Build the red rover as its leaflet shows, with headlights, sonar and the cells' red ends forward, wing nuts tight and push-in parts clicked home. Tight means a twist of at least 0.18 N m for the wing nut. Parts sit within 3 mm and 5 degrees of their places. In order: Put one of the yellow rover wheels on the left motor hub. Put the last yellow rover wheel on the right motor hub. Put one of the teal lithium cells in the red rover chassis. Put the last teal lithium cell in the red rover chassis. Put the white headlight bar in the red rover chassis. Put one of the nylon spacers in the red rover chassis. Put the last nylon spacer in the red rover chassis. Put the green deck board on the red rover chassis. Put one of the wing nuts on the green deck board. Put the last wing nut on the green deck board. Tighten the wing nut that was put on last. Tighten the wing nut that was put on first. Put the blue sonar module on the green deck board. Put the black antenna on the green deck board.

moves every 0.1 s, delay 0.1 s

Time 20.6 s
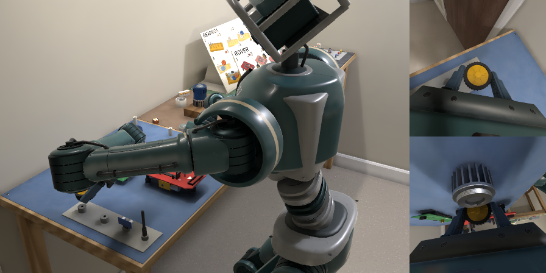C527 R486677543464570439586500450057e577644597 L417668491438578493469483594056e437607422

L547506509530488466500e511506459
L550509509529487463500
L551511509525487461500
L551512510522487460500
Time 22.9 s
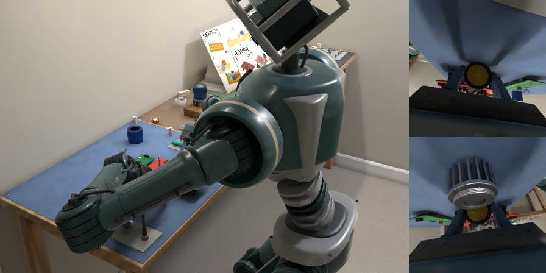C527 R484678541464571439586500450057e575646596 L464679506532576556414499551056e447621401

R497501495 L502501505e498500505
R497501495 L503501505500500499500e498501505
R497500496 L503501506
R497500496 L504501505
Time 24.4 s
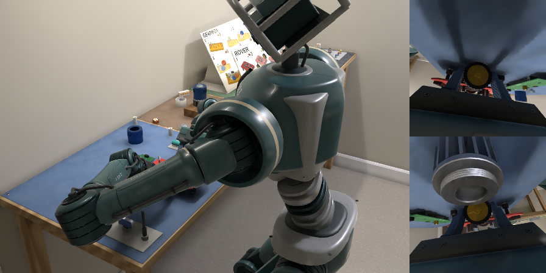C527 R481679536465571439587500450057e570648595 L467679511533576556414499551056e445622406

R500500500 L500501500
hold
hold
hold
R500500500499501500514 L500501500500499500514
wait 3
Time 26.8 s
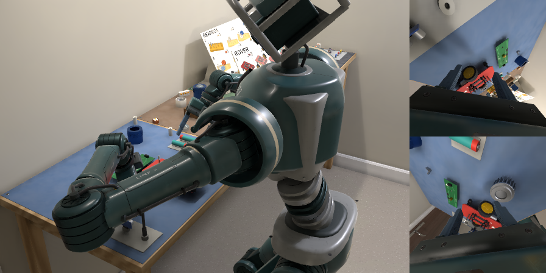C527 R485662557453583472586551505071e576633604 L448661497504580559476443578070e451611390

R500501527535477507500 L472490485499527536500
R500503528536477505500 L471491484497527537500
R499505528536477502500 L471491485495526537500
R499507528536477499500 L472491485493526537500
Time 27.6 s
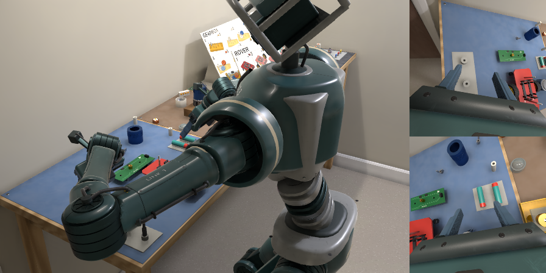C527 R483668579447582522548508587071e576628606 L427653485467576556577487563070e459605380

R496511506506497499500 L493498496496506510500
R499504502
L500500499499500500500
hold
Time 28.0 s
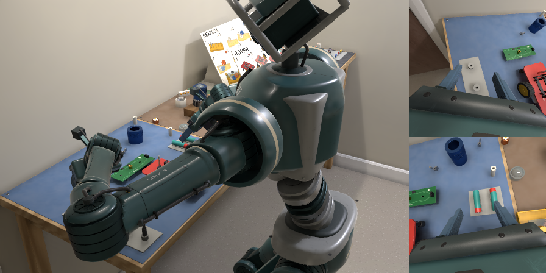C527 R482671581447580526544500590071e575629606 L424653483462574555582500557070e460605379

hold
L500500501
hold
hold
hold
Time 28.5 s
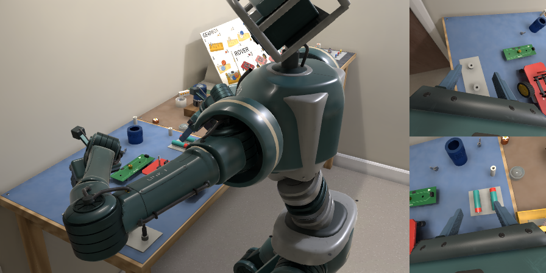C527 R482671581447580526545500590071e575629606 L424652483462575555582500557070e459605379

R495504501500502500470
R491509503500504499500
R489512504499505499500
R489512505500504500500
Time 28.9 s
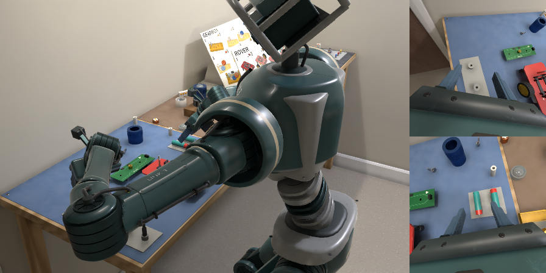C527 R479674581448581528548500588054e573631605 L424652483462575555582500557070e459605379

R490513505500502500500
R491513505500501500500
R492513504
R493511504
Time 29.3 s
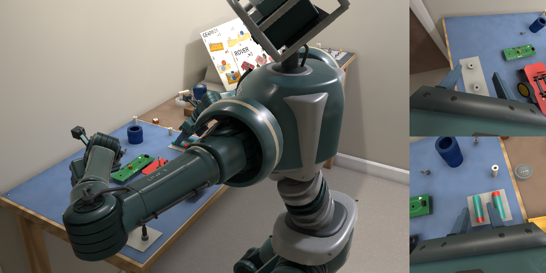C527 R475679583449581529550500586041e569634603 L424652483462575555582500557070e459605379

R495507502
hold
hold
hold
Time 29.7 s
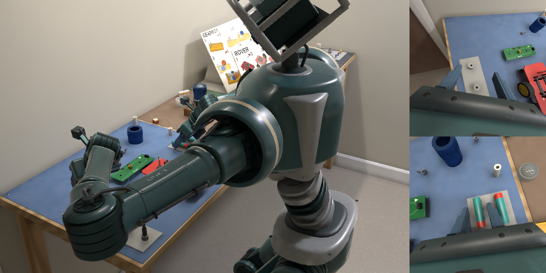C527 R474682584449581529550500586041e568636603 L424652483462574555582500557070e459605379

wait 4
R500500500500500500468
hold
hold
hold
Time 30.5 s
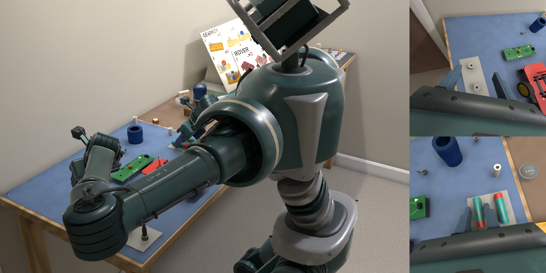C527 R474681584449581529550500586025e568636603 L424652483462575555582500557070e459605379

hold
R500500500
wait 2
R500486498
R499471493
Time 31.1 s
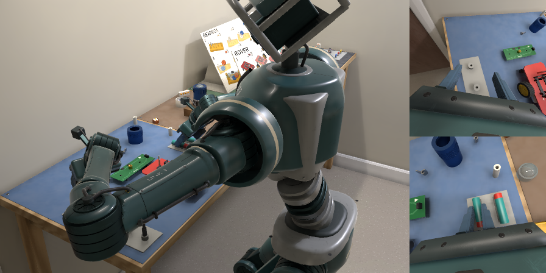C527 R474681584449581529550500586017e568636603 L424652483462575555582500557070e459605379

R498459479
R496457463
R495460450e456501494
R494466443e445501488
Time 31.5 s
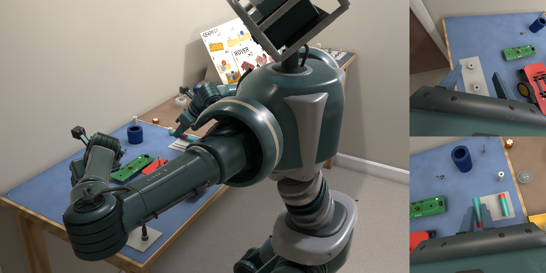C527 R473667576449581529550500586017e561634603 L424652483462575555582500557070e459605379

R494474438e439491487 Le499496499
R494479436499500500500e435477485
R494485436e434467480
R494491436e435464472
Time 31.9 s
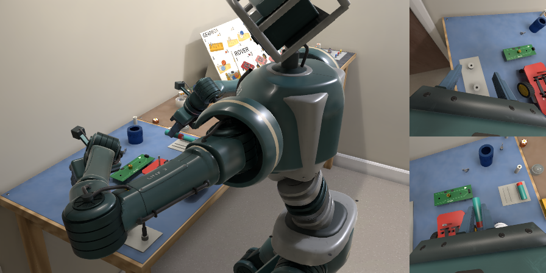C527 R472655551449581529550500586017e537630597 L424652483462574555582500557070e459604379

R494501439e442467467
R495511446e453473465
R497520462e470483474
R499523479e484490484
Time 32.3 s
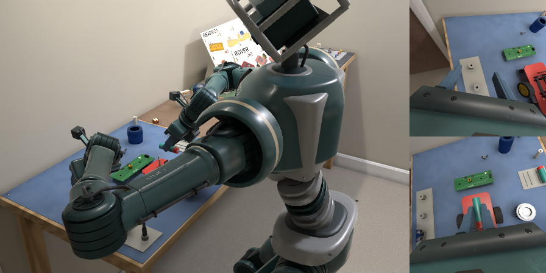C527 R470655526449581530551500586017e514617583 L424652483462575555582500557070e459604379

R499516492
hold
hold
R501500500500500499500
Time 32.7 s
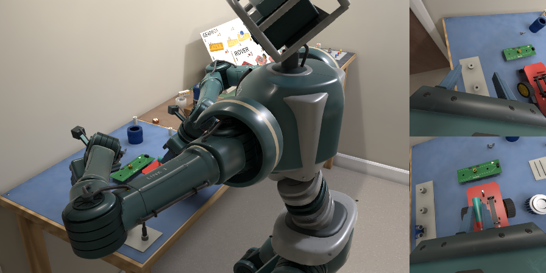C527 R470661521449581529550501586017e509614579 L424652483462575555582500557070e459604379

hold
R500500500
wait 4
R500501500
R500503500e499495501
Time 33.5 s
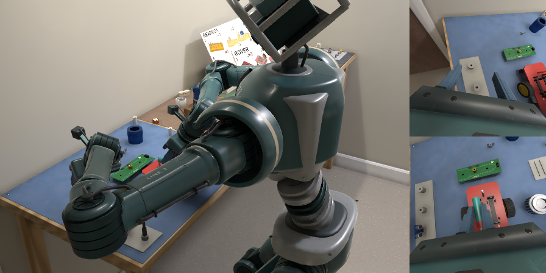C527 R470661521450582529550500586017e509615579 L424653483462575555582500557070e459604379

R500505500e498492500
R500505500e498491500
R500505500e498491500
R500505500e498491500
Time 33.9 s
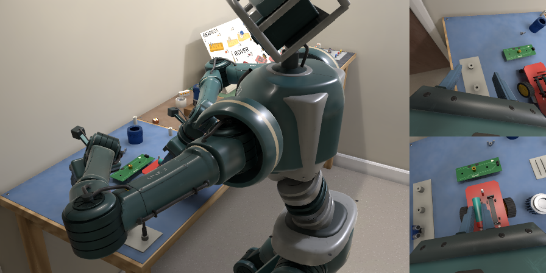C527 R470663521450581529551500586017e509612579 L424652483462574555582500557070e459604379

R500505500e498493499
R500505500e499494501
R500505500e499496500
R500505500e500500501
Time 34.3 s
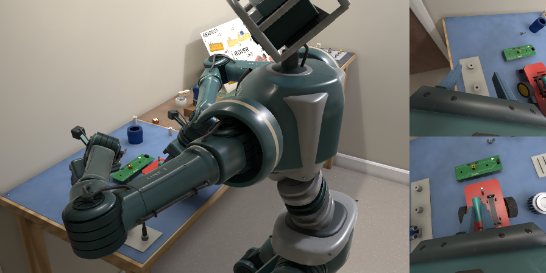C527 R470665521450582529551500586017e508609578 L424652483462575555582500557070e459604379

R500505500e500502500
R500506500e500502500
R500505500
R500505500
